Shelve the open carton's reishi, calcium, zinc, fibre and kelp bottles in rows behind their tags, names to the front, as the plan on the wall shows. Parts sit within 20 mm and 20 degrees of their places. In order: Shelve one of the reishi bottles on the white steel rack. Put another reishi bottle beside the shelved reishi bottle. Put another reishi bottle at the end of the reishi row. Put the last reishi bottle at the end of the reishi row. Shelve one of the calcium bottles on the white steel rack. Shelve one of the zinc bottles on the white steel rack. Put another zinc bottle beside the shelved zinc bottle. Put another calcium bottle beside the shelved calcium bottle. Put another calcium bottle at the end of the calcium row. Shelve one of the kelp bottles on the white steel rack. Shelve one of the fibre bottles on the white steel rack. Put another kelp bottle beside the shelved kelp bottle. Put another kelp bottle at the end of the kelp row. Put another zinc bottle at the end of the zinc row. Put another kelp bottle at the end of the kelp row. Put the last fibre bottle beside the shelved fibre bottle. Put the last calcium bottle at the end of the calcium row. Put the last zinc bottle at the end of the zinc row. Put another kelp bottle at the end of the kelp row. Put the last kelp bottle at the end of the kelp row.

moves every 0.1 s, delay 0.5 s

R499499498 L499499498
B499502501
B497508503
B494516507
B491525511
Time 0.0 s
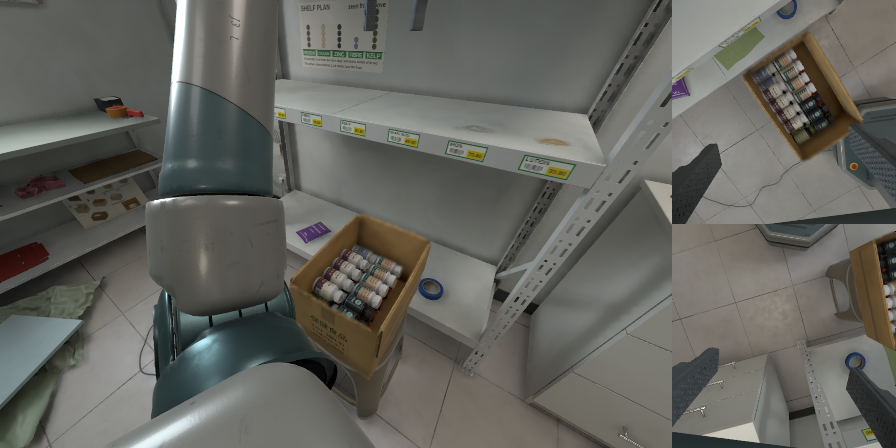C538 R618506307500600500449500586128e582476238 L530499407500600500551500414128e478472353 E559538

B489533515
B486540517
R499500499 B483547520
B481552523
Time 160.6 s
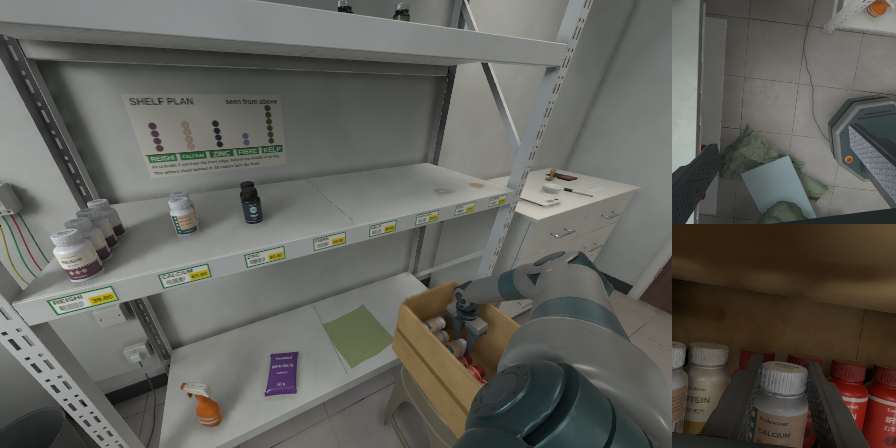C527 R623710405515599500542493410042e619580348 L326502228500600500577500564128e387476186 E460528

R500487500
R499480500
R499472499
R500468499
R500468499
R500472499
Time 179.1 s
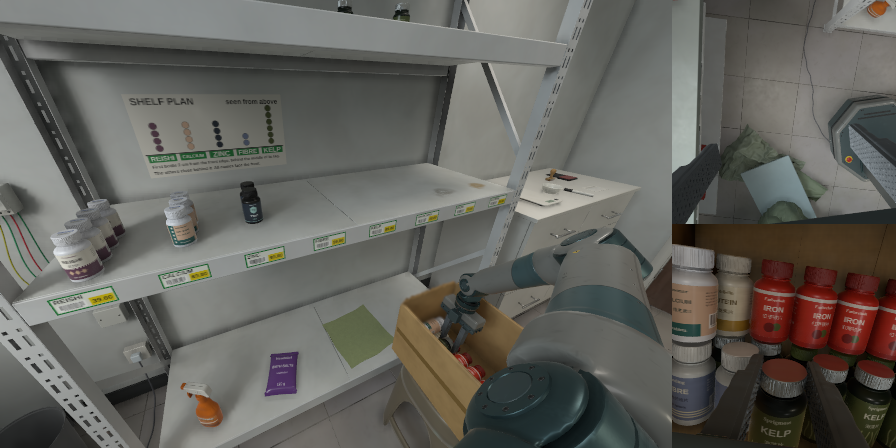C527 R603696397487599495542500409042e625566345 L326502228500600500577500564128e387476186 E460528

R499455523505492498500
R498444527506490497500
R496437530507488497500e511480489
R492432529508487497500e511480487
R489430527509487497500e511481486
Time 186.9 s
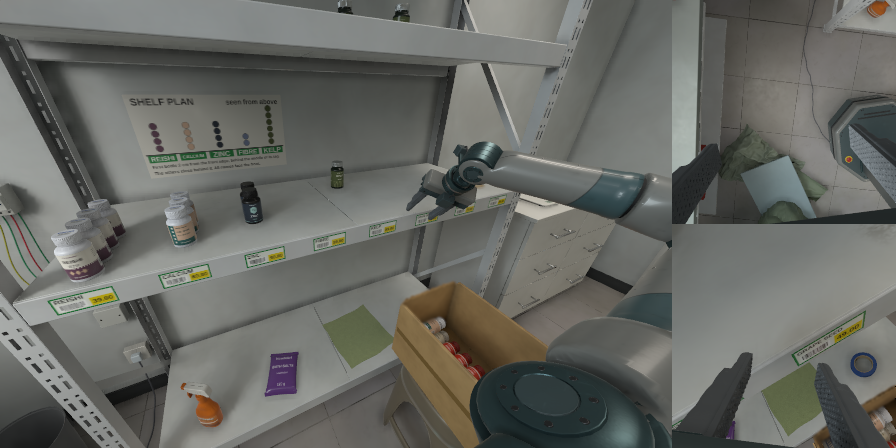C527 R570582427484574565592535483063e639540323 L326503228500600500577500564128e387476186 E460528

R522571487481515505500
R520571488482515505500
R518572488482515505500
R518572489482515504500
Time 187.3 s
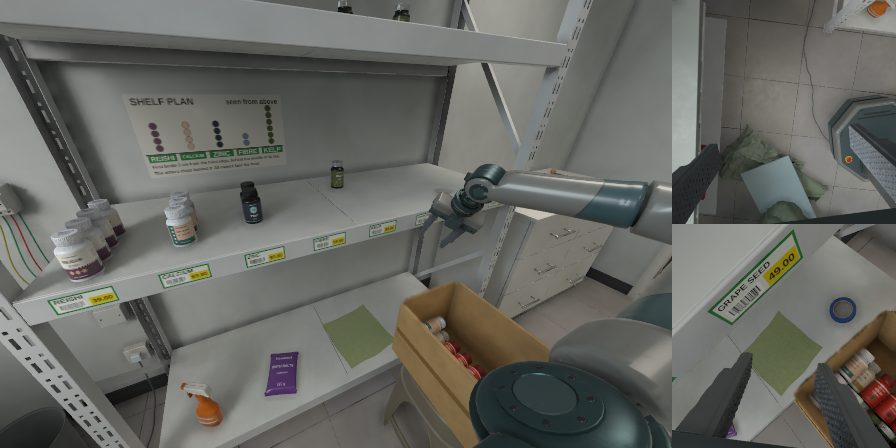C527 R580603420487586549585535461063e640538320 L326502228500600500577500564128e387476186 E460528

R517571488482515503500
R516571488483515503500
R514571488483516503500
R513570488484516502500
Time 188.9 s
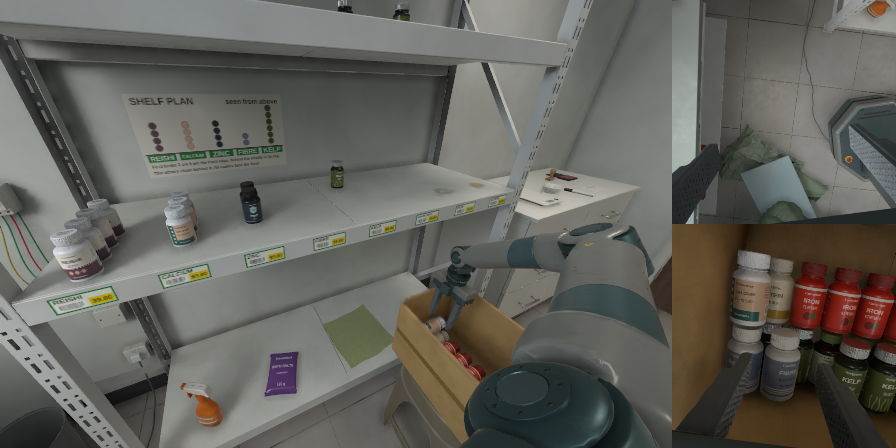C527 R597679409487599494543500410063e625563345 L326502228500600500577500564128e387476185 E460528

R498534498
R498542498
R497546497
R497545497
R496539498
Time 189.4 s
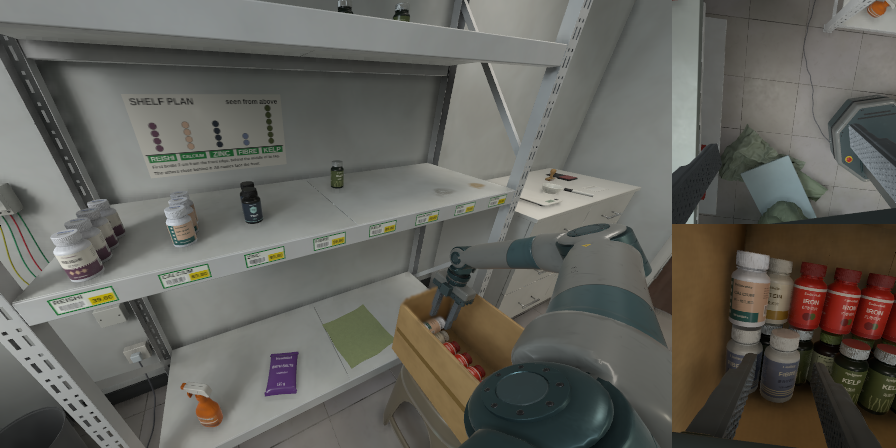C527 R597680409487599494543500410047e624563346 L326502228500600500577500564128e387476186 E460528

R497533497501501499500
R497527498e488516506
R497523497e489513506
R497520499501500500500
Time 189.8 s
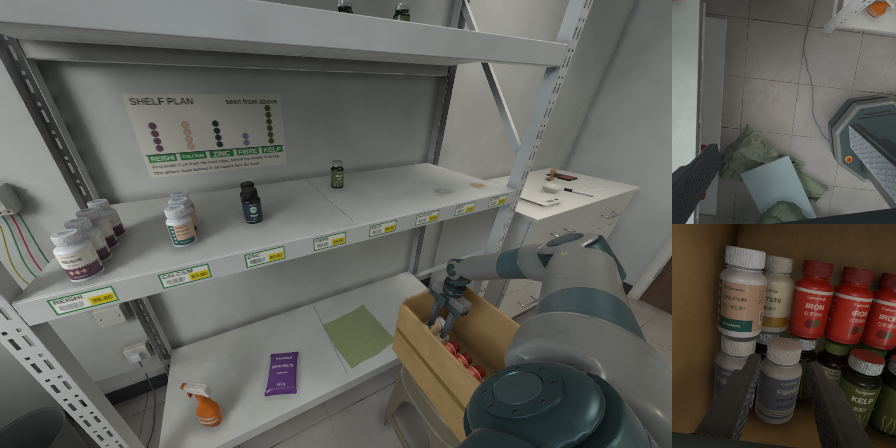C527 R596693408487599493543500410047e620570349 L326502228500600500577500564128e387476186 E460528

R498517498
R498511499
hold
hold
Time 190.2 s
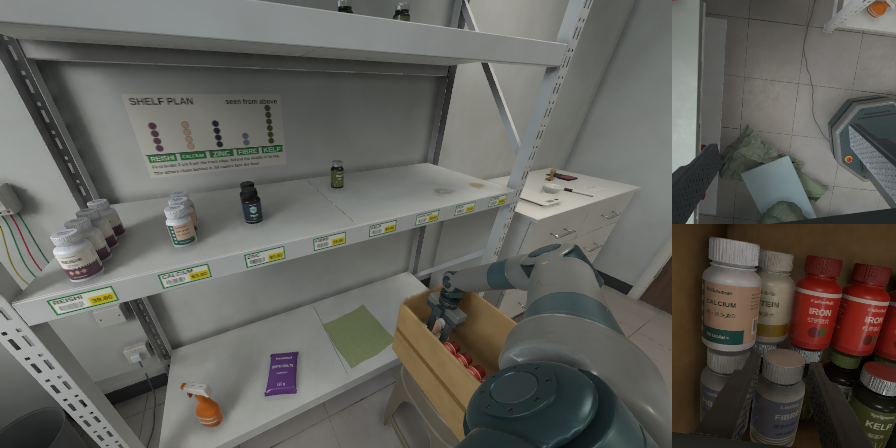C527 R595704408487599494542500409047e616578351 L326502228500600500577500564128e387476185 E460528

hold
R500499499500500500460
R500499499500500500460
R500499499500500500460
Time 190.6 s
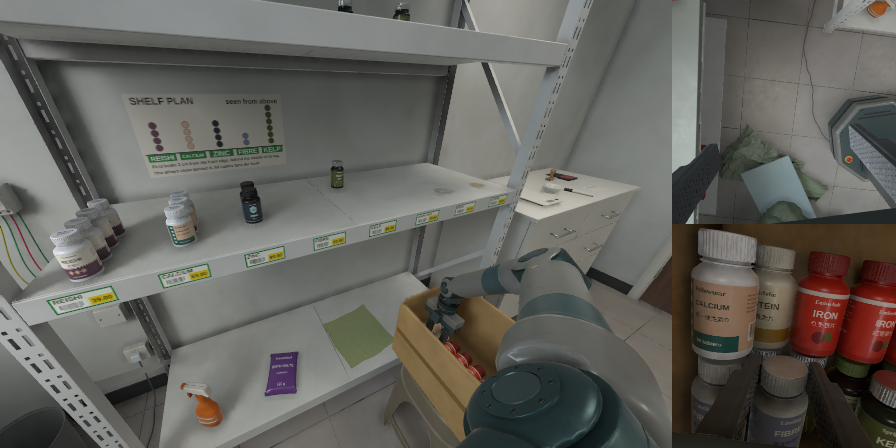C527 R594709407487599494542500409047e614581353 L326502228500600500577500564128e387476186 E460528

R500499500500500500490
R500498500500500500490
R501497500500500500490
R502494500
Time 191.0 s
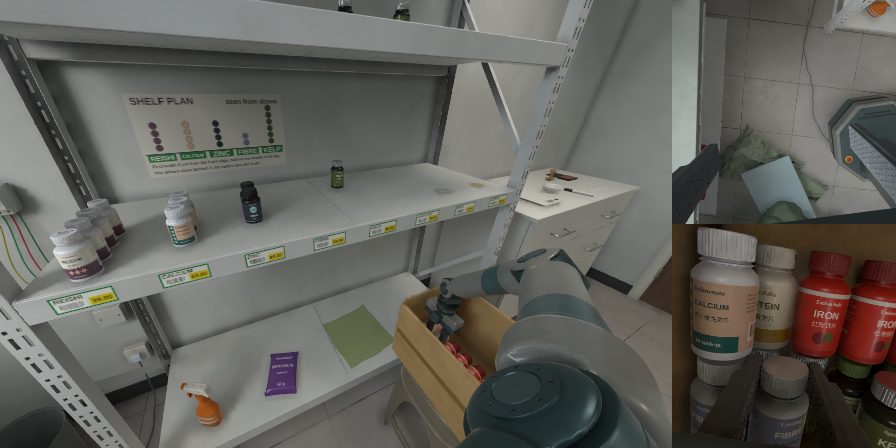C527 R594710407487599494542500409042e613582353 L326502228500600500577500564128e387476186 E460528

R503487501
R504480501
R505472501
R506468501
R505468502
R504472501
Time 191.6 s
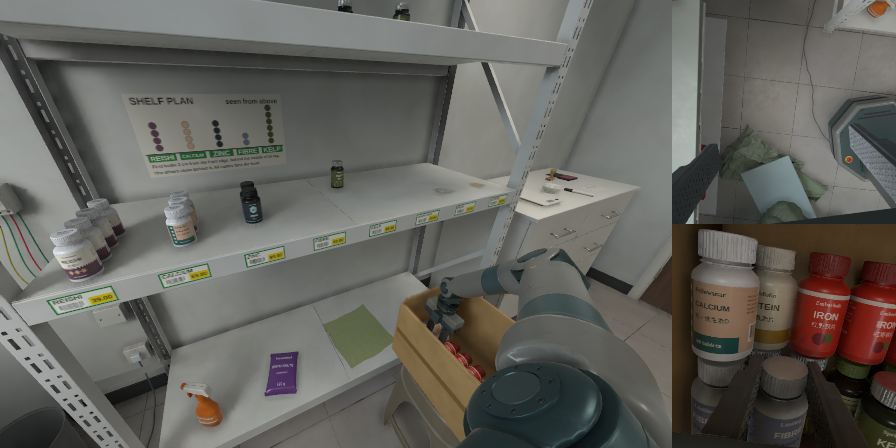C527 R595709407487599494542500409042e613582353 L326502228500600500577500564128e387476185 E460528

R502481501
R501489500
hold
hold
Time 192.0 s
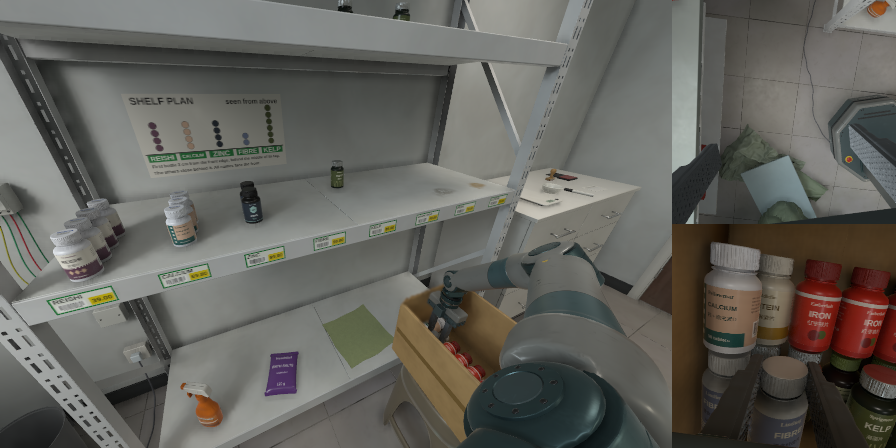C527 R596701408487599494542500409042e616577351 L326502228500600500577500564128e387476186 E460528

hold
R501489502501498499500
R503478506501496497500
R505463510502494494500
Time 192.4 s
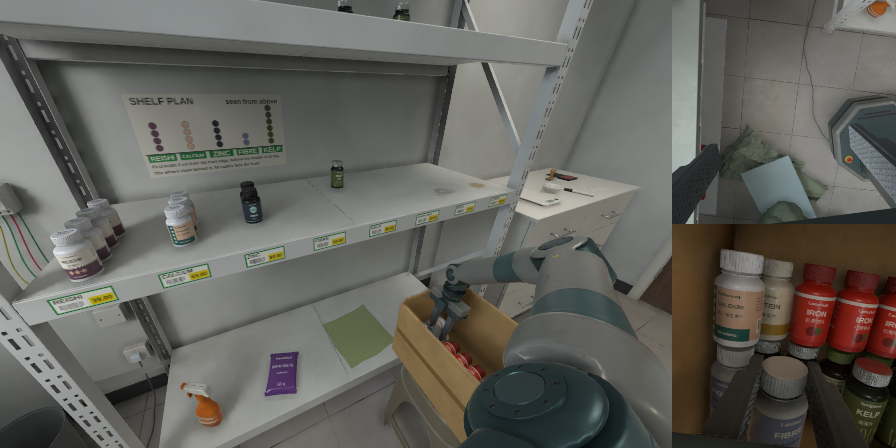C527 R597696409487599494542500409042e619573350 L326502228500600500577500564128e387476186 E460528

R505452513502492493500
R505441515503490491500
R503434516504489491500
R499430515506489490500
R493428514507488491500
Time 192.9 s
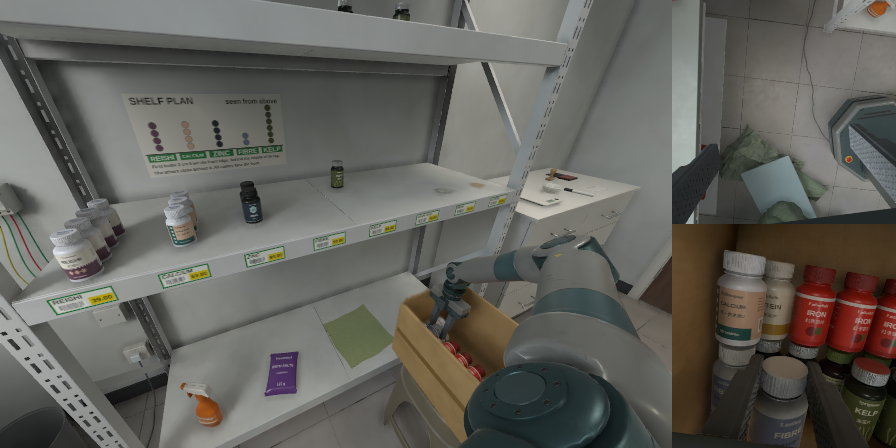C527 R597694409488599494544500410042e619571350 L326502228500600500577500564128e387476185 E460528

R484428512508488492500
R477429510509488493500
R470432507510488494500
R467433504511488495500
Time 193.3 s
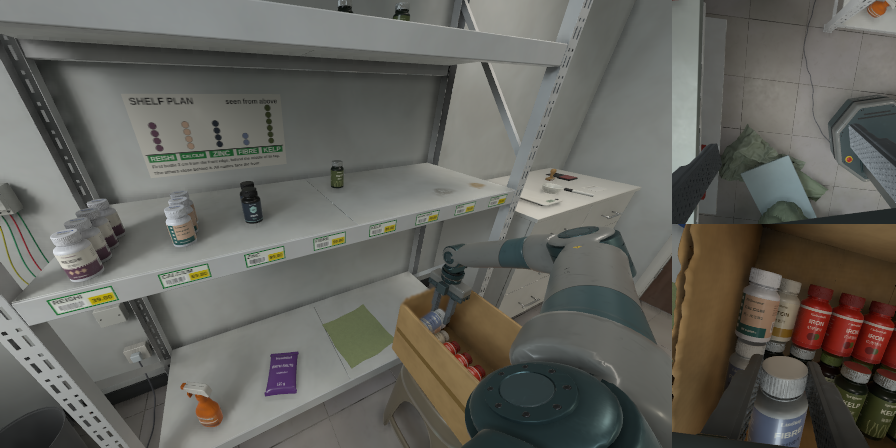C527 R599677414498600496552498415042e623565347 L326502228500600500577500564128e387476185 E460528

R464434502512487495500
R463434500513487496500
R462435497514488497500
R461435495514488497500e504497496
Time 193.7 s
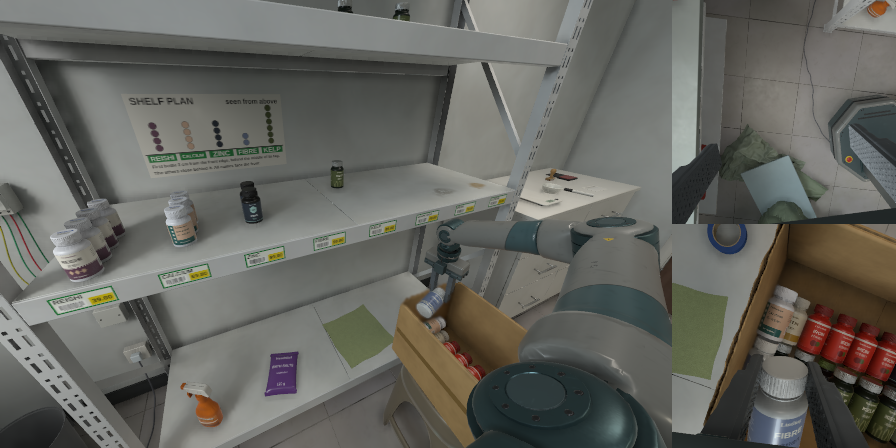C527 R595655418507600505563500422042e626558344 L326502228500600500577500564128e387476186 E460528

R462435493515488498500e504500496
R462434492516487498500
R463434491517487498500
R463433491517487499500
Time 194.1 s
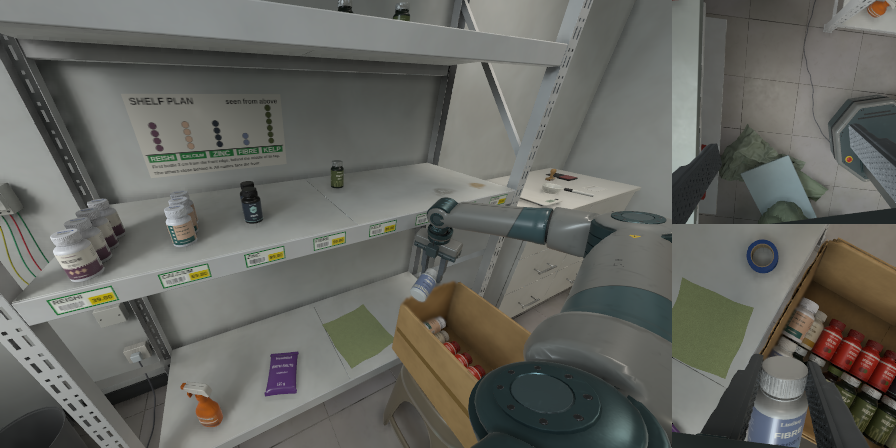C527 R584635420511597519573505432042e629554341 L326502228500600500577500564128e387476186 E460528

R463433491518487499500
R462432492519487500500
R461432494520487500500
R460432496520487500500
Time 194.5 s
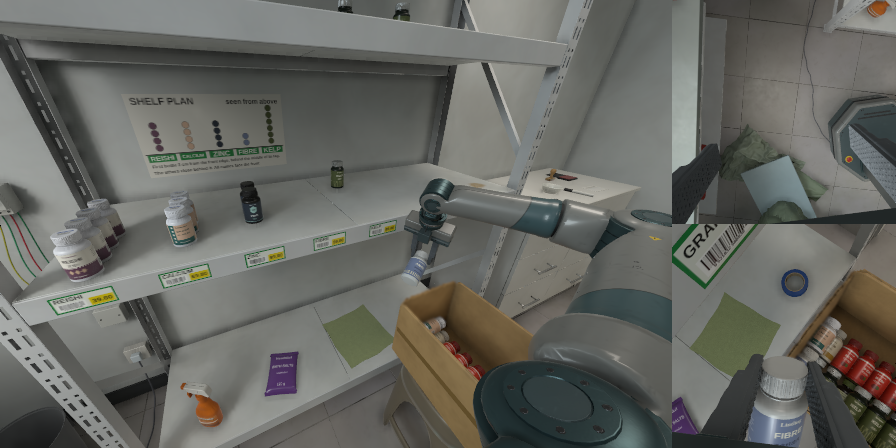C527 R572615418510593536582513444042e630554339 L326502228500600500577500564128e387476186 E460528

R458433499521487499500
R456434502521487499500
R454436506522487499500
R452439509522487498500
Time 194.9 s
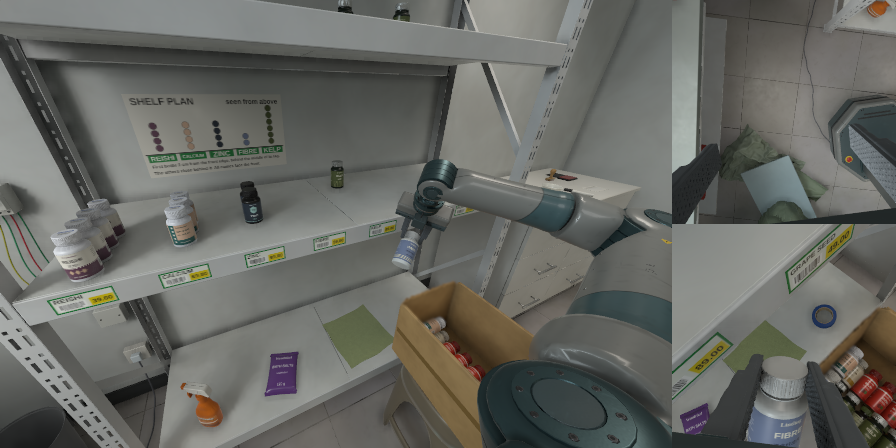C527 R560594416505583555589521460042e630553339 L326502228500600500577500564128e387476186 E460528

R447446515523489497500
R442455520523490496500
R438466525524492494500e450513541
R435475527524493493500
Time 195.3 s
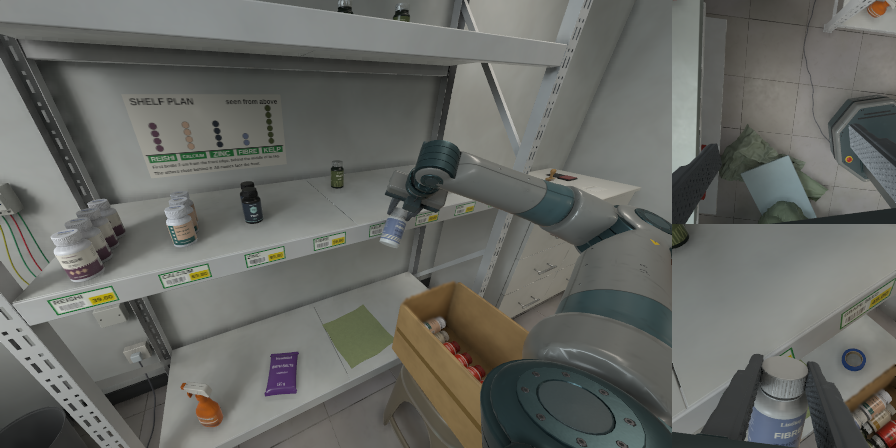C527 R547573416497569572594527478042e626554344 L326502228500600500577500564128e387476186 E460528

R433483527524495491500
R432490525523497490500
R435498518520501489500
R440504509517505488500
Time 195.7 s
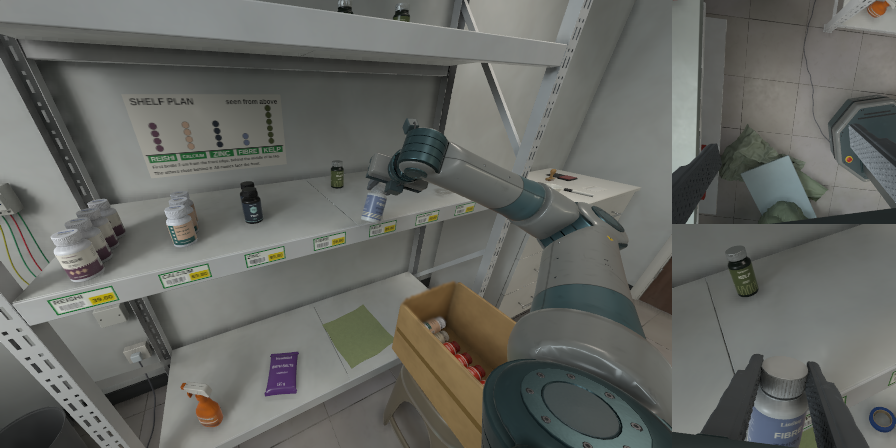C527 R531556420488551585596527497042e615557354 L326502228500600500577500564128e387476186 E460528

R450508498512509489500
R462509489508511491500
R474512487504511494500
R483515489502510497500
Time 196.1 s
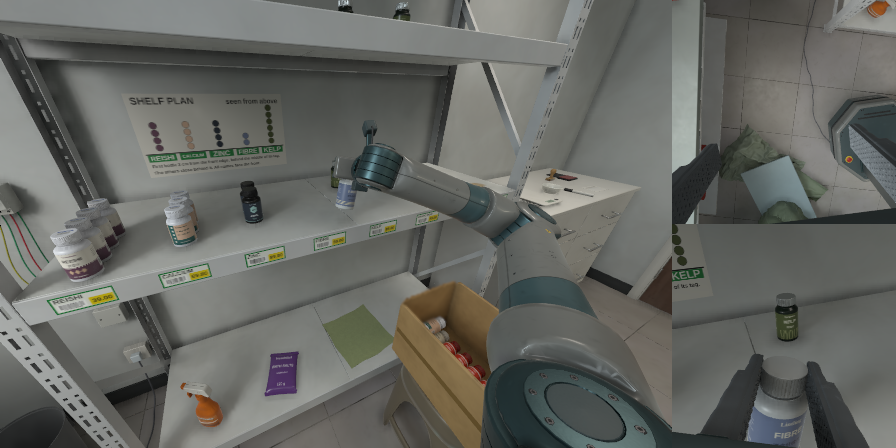C527 R511549429486529595598517509042e598562366 L326502228500600500577500564128e387476186 E460528

R490517495
R495516500
R498511502
hold
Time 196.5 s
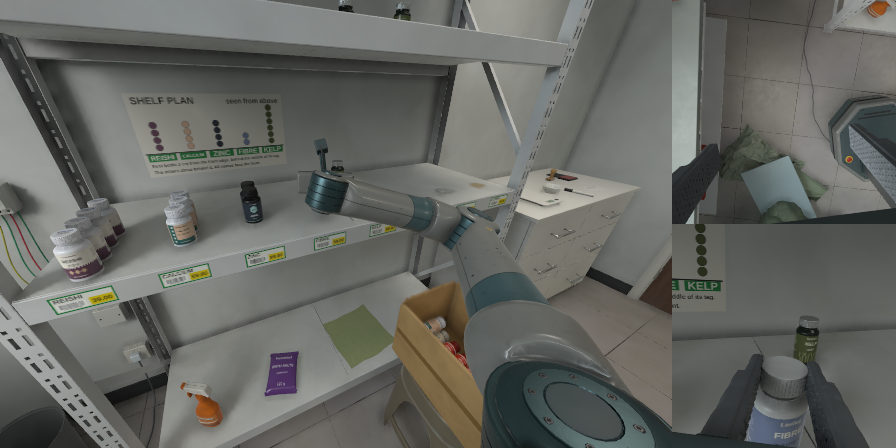C527 R494552431496516599600504503042e576568375 L326502228500600500577500564128e388476185 E460528

hold
R501500499500500499500
hold
hold
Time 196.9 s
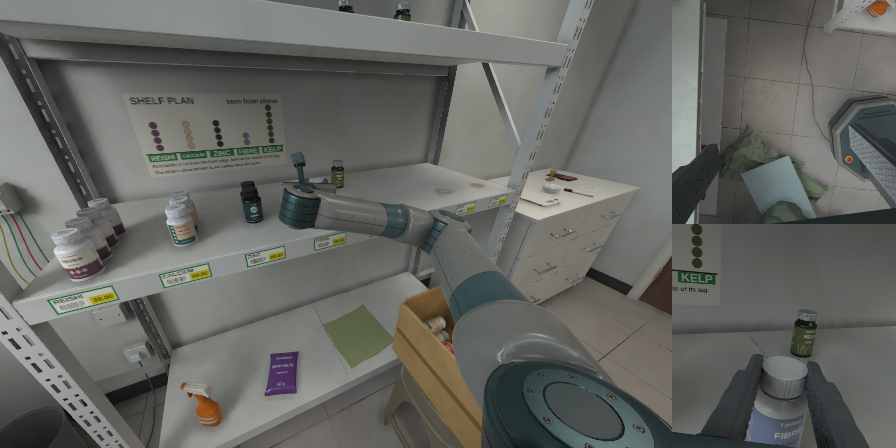C527 R489557429505514599600501495042e566571377 L326502228500600500577500564128e388476185 E460528

hold
R501499499500500500513
hold
hold
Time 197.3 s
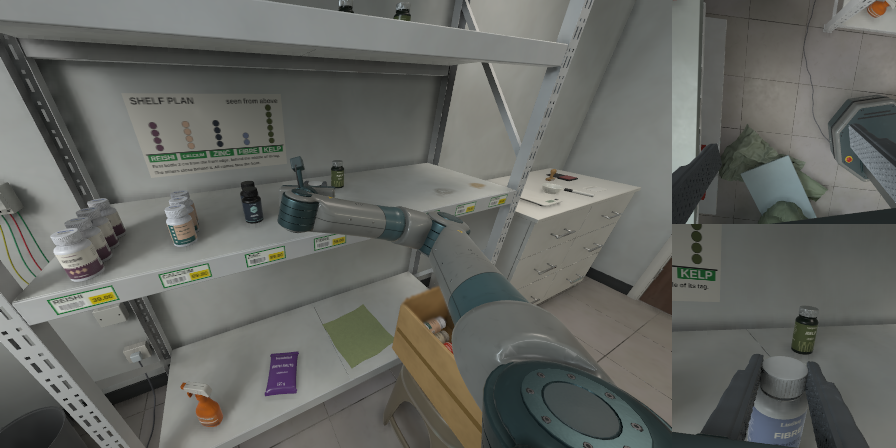C527 R489558429505514599600501495042e566572377 L326502228500600500577500564128e388476185 E460528

hold
R500498498
R500494490
R500490481
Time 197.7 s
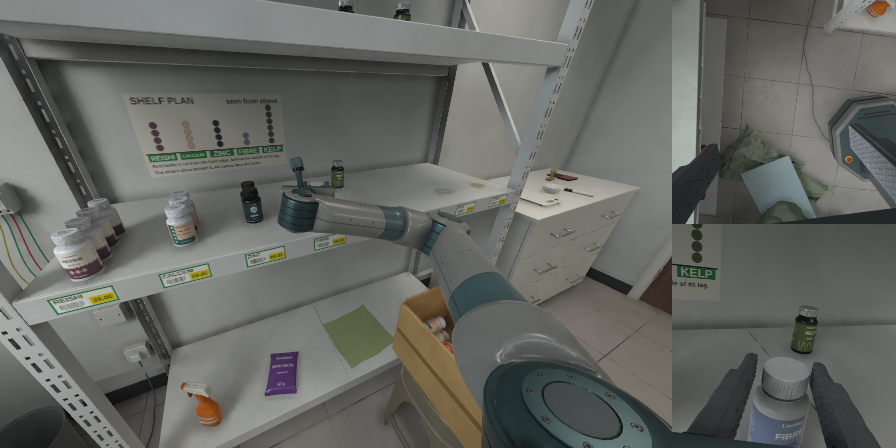C527 R489558429505514599600500495055e566572377 L326502228500600500577500564128e388476185 E460528

R500487476500498501500e494492501
R500486476500497501500e504474502
R502489485498494502500e518465500
R505492495497491503500e531469496 Le498502504
R507495499493487506500
R510496498490484508500
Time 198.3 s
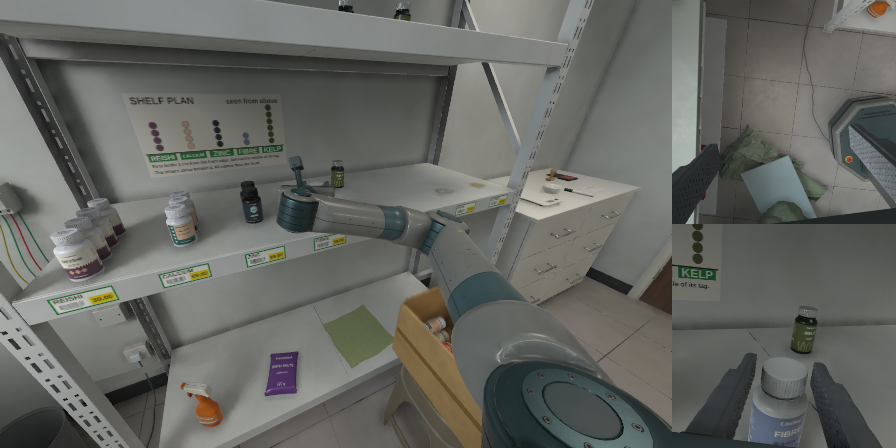C527 R489557427505514599600500495055e565571377 L326502228500600500577500564128e388476185 E460528

R515500491486485510500
R519504484483488511500
R524511479480493511500
R529518478478498510508
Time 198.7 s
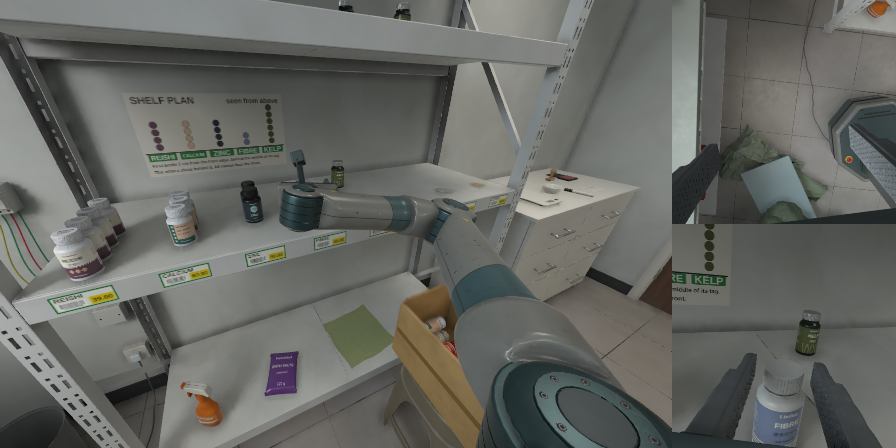C527 R489553422500515599600502500055e569562377 L326502228500600500576500564128e388476186 E460528

R534525480476502509500
R538530481475505508500
R542534481475507507500
R544537480476508506500
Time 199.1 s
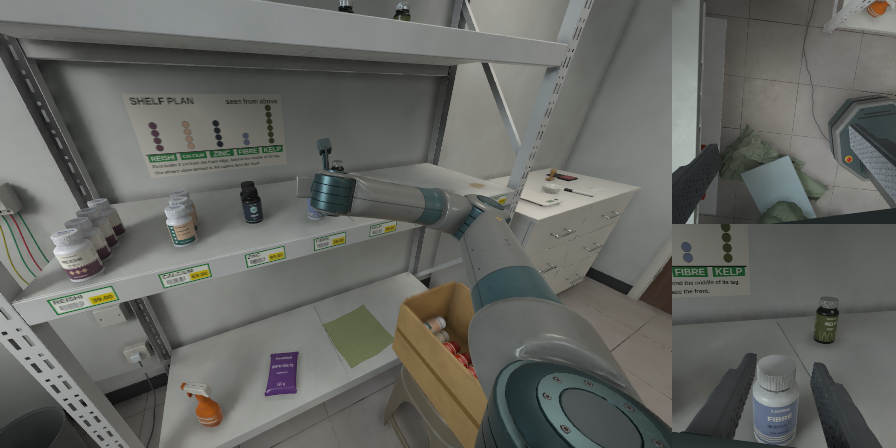C527 R492554420483526595598512514055e583560373 L326502228500600500577500564128e387476185 E460528

R547540479476510505500
R548544478476510504500
R549550478476511504500
R549555479477511504500
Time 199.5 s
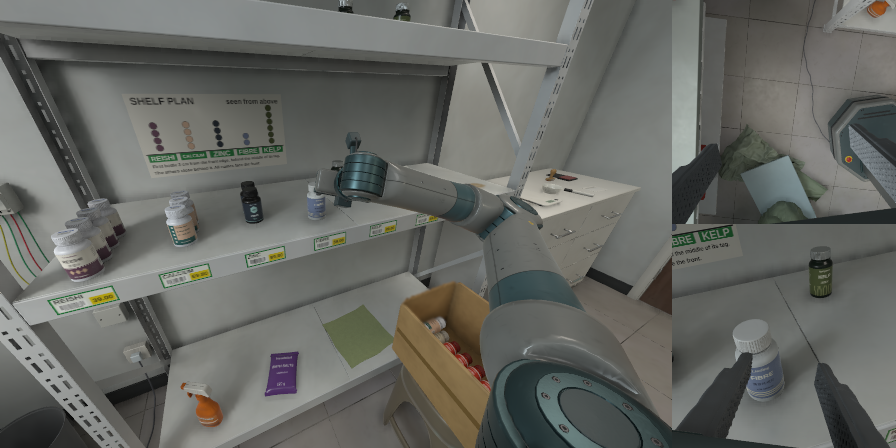C527 R502561414479547586596526510063e595559368 L326502228500600500577500564128e387476185 E460528

R548560484478512503500
R545563489479512503500
R543565494480513503500
R541566497480513502500
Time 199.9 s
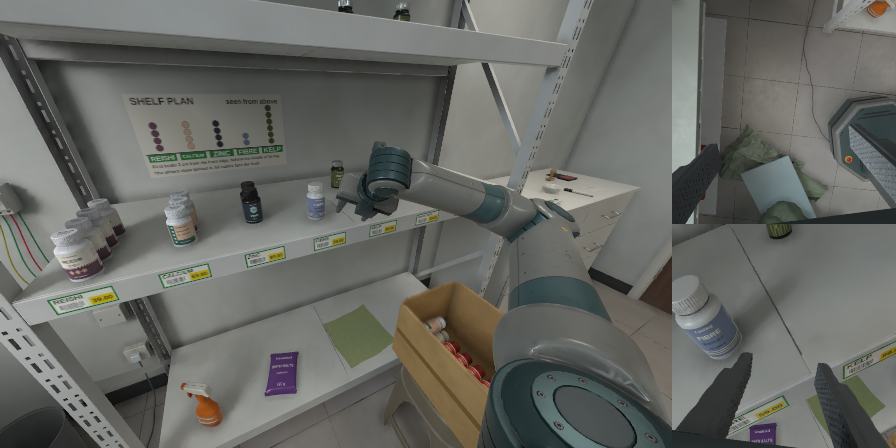C527 R516574408483566573594533493063e607558361 L326502228500600500577500564128e387476185 E460528

R541566498481513502500
R542565499482512502500
R543564498483512502500
R545563497484512503500
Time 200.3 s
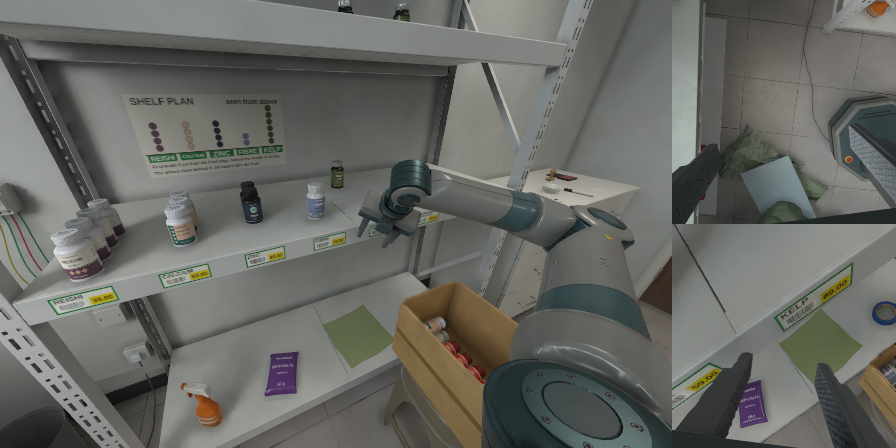C527 R531592403488581557591532474063e620557350 L326502228500600500577500564128e387476186 E460528

R546561496485512503500e511498487
R547560495485513503500
R549558493486513503500
R550557491486513503500
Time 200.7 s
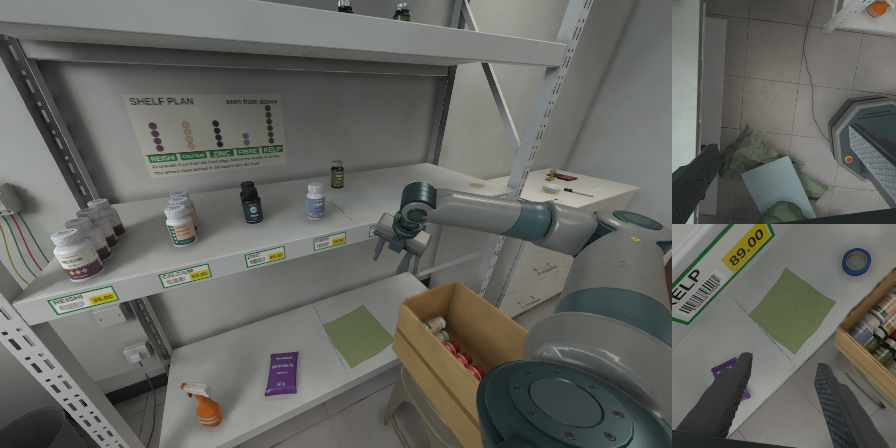C527 R543613402492591540585527455063e627556343 L326502228500600500577500564128e387476186 E460528

R552554489487513503500
R553552487488513503500
R555550484489513502500
R556548482490513502500
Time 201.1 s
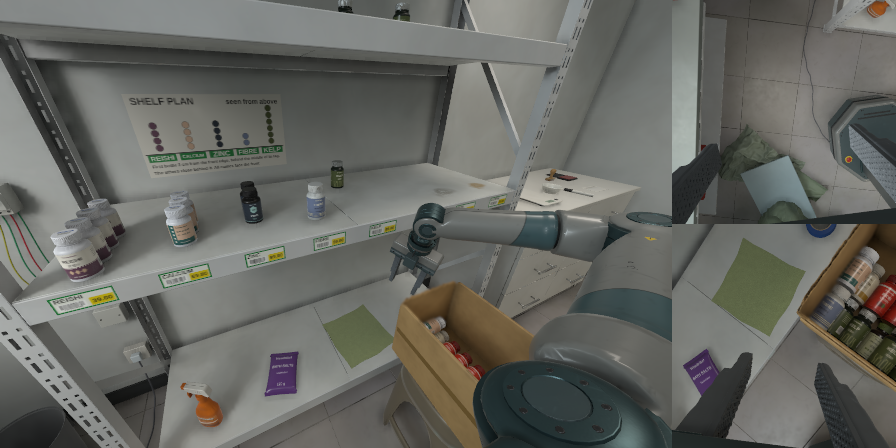C527 R557633402494597524577520440063e631554338 L326502228500600500577500564128e387476186 E460528

R557545479491514503500
R557543477491514503500
R555539475493514502500
R552534476494513502500e505501493
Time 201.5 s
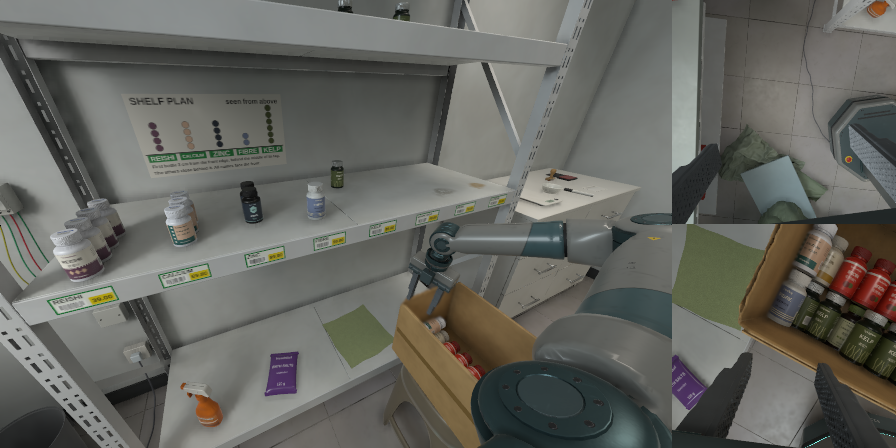C527 R573651399492599510567512427063e633553335 L326502228500600500577500564128e387476186 E460528

R545527478495511501500
R537521481496509501500
R524513487498506500500
R514507492
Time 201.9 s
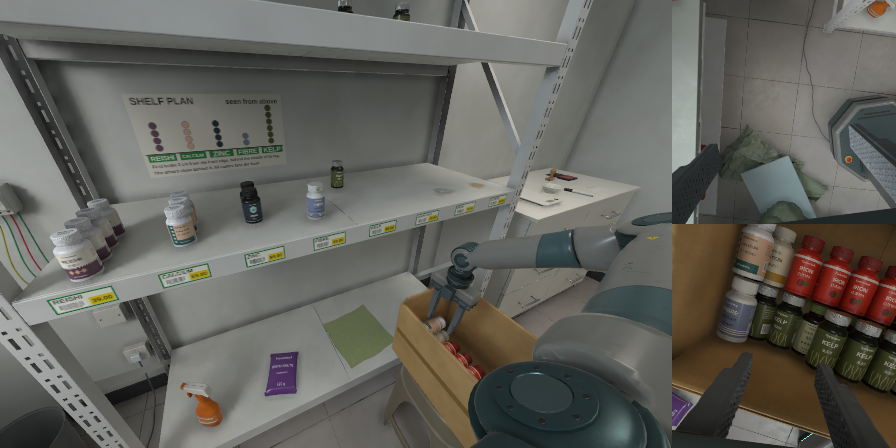C527 R591667393490599500556505417063e634552333 L326502228500600500577500564128e387476186 E460528

hold
hold
hold
R499508499500500500482
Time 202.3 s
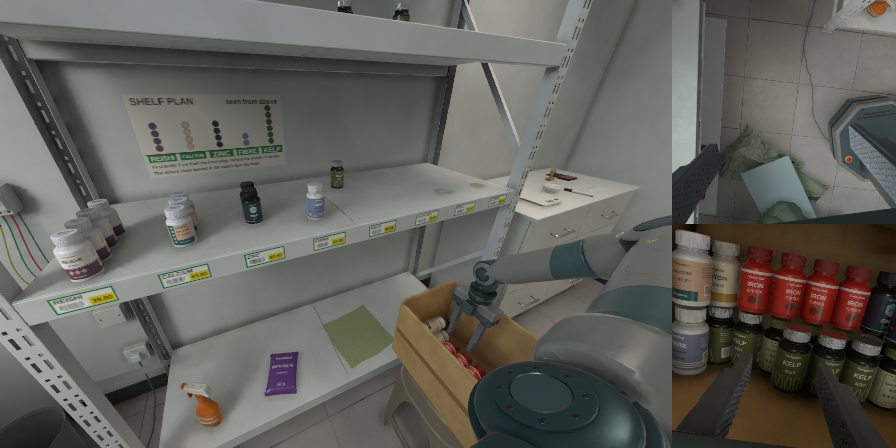C527 R605677386487599495544501410063e636552331 L326502228500600500577500564128e387476186 E460528

R499518498
R498531498
R498539498
R497544498
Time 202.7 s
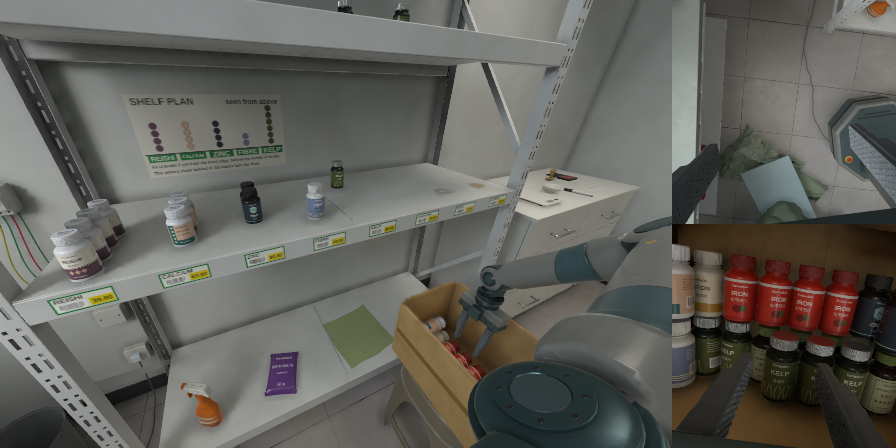C527 R609679384488599494542500409063e636552331 L326502228500600500577500564128e387476186 E460528

R498544497
R497539497
R497533497
R498526498
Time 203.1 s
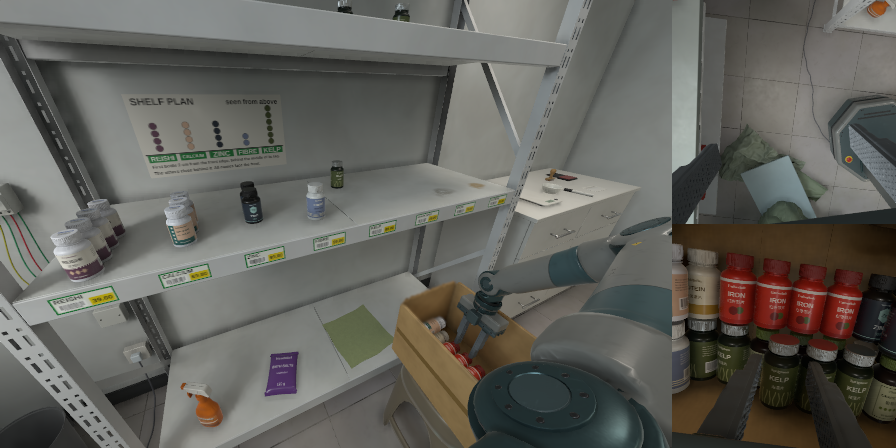C527 R609685384487599494542500409045e634554333 L326502228500600500577500564128e387476186 E460528

R497521498
R498517498
R498515499
R498513499
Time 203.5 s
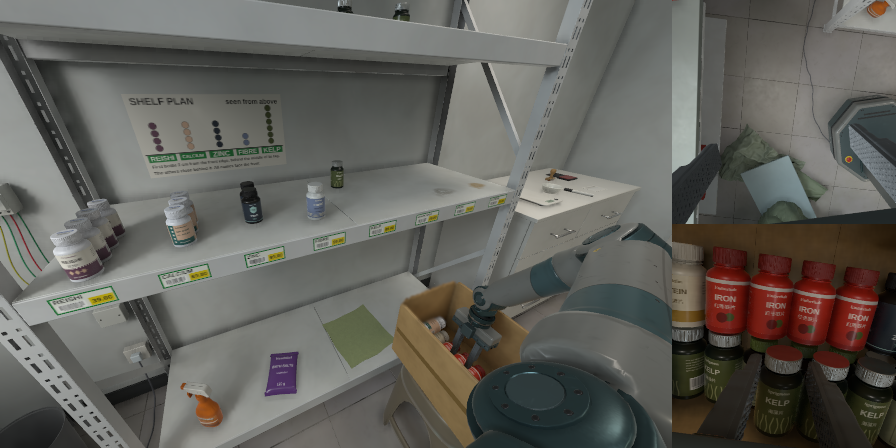C527 R608699383487599494542500409045e629561340 L326502228500600500577500564128e387476186 E460528

R499512499
R499508499
R500504499
hold
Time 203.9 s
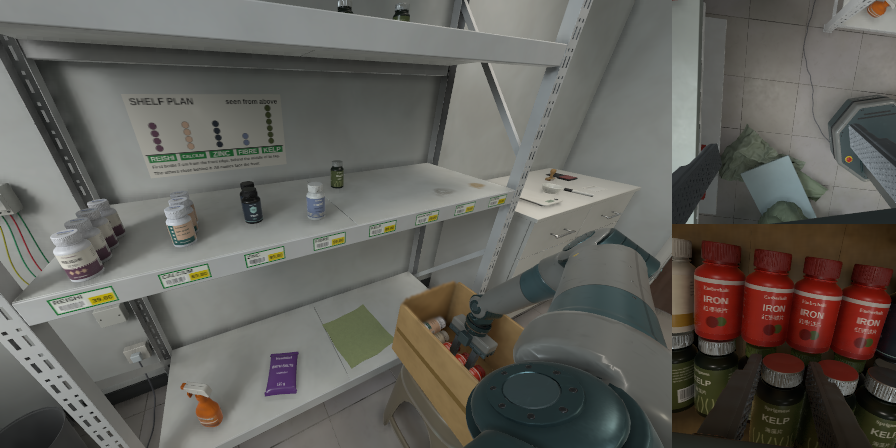C527 R607706383487599494542500409045e626566344 L326502228500600500577500564128e387476186 E460528

hold
hold
R500499499500500500460
R500499499500500500460
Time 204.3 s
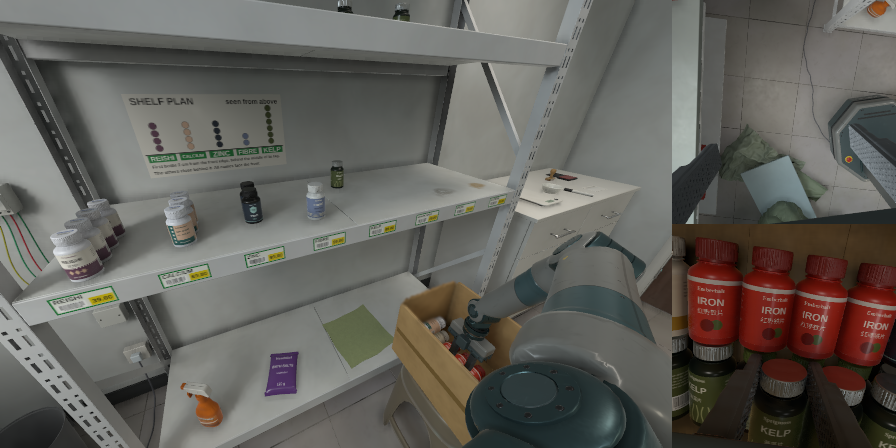C527 R606710383487599494542500409045e624569346 L326502228500600500577500564128e387476186 E460528

R500499499500500500490
R500499499500500500490
R500497500500500500490
R502496500
R503491501
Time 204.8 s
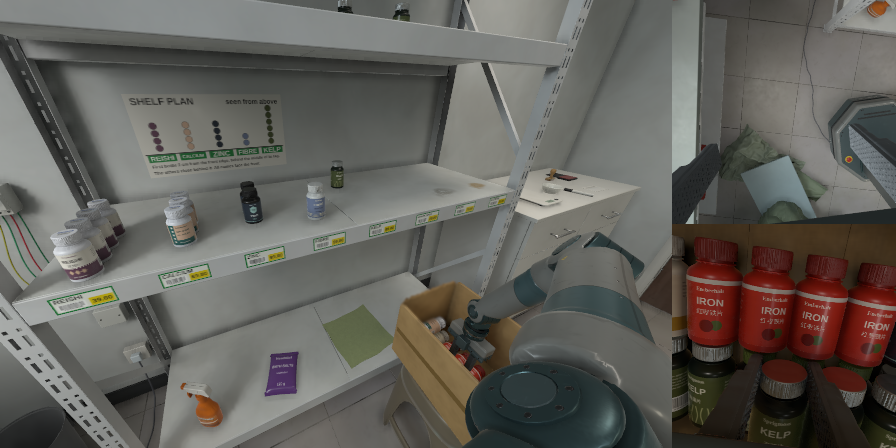C527 R606710383487599494542500409042e624569346 L326502228500600500577500564128e387476186 E460528

R504484501
R504476502
R504469502
R505468501
R504470501
R503477500
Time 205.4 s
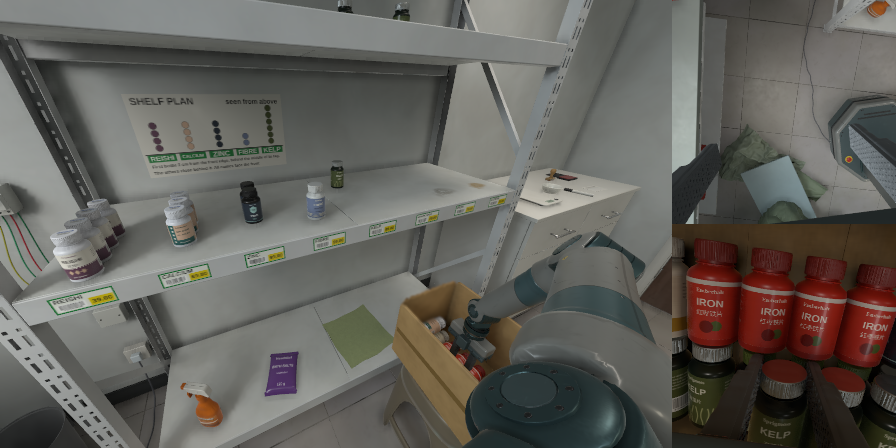C527 R607709383488599494542500409042e624569346 L326502228500600500577500564128e387476186 E460528

R502485500
hold
hold
hold
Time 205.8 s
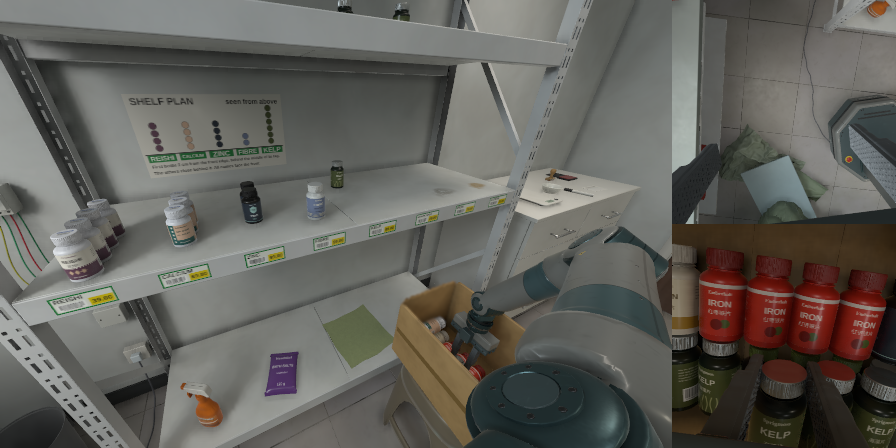C527 R608702384488599494542500409042e627563342 L326502228500600500577500564128e387476186 E460528

hold
R500489505502498500500
R500478511503496500500
R500464519506494500500
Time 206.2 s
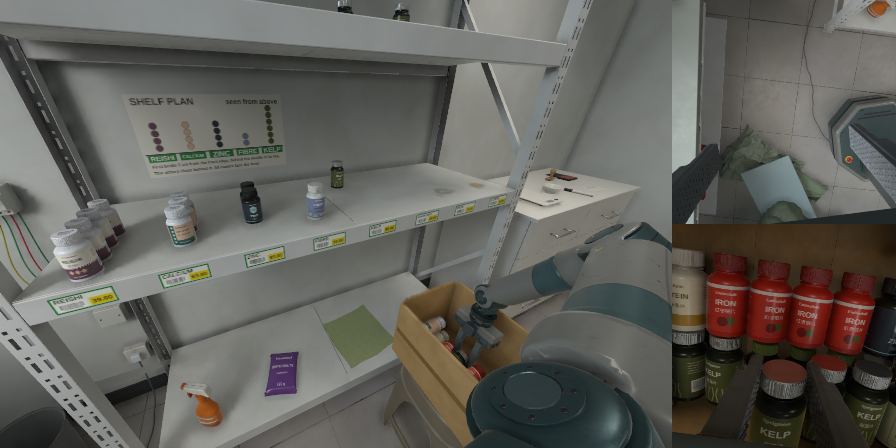C527 R609696384488599494542500409042e630560340 L326502228500600500577500564128e387476186 E460528

R499454524508492499500e514485482
R497444529510489499500
R494437532511488499500
R490432532512487499500
R487430531513486499500
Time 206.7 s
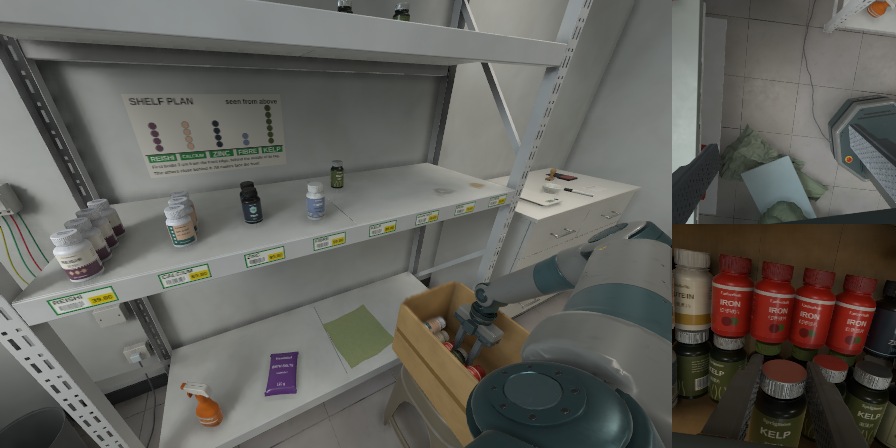C527 R609694386488599495543501410042e630559339 L326502228500600500577500564128e387476186 E460528

R483429529514486499500
R480428528514486498500
R478428526514487498500
R476428525514487498500e508491483
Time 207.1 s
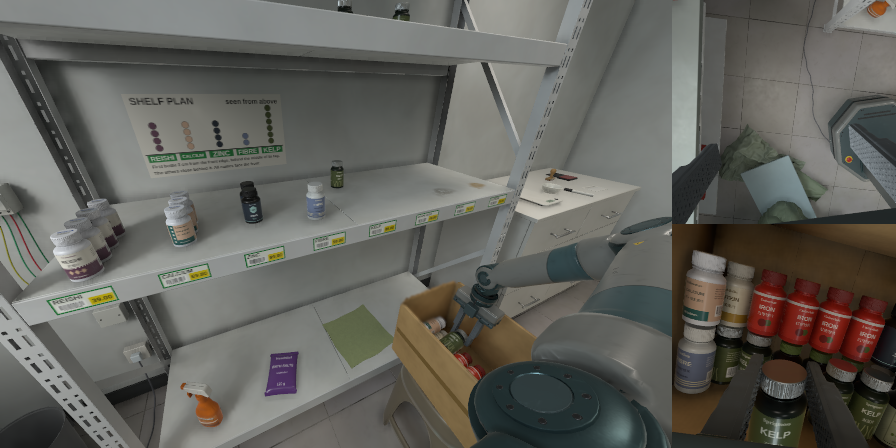C527 R608678394489599503553509415042e635553332 L326502228500600500577500564128e387476186 E460528

R475428523514487499500e507494485
R473428522515487499500e506496487
R473427520515487498500
R472427519516487498500
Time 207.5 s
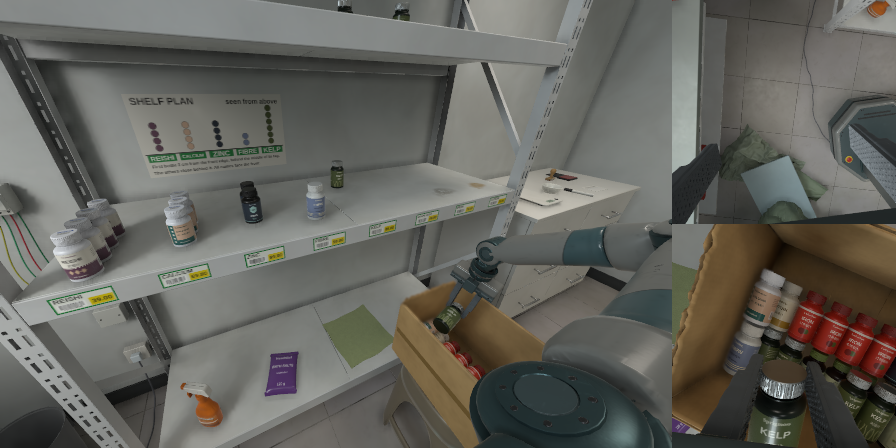C527 R604657404489598516565519426042e639547325 L326502228500600500577500564128e387476186 E460528

R472427519516487498500
R472427518516487498500
R471427518516488498500e500503501
R471426517517488498500
